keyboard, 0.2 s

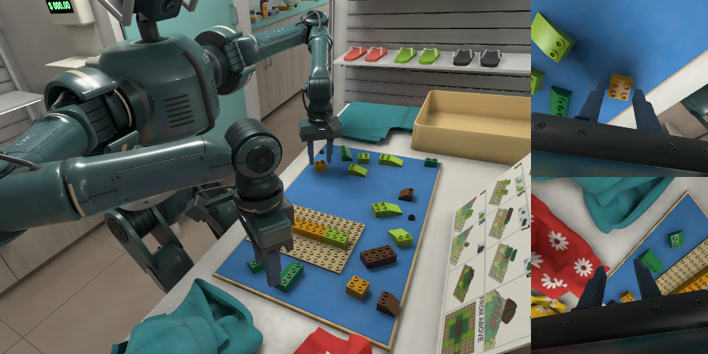R -33 400 374, 0 100 0, -38 0 93, 40. L 116 498 867, 0 100 0, -100 0 -6, 40. Base. Camera 543, -5 53 85, 100 9 0

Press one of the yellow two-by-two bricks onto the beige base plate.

L> f8
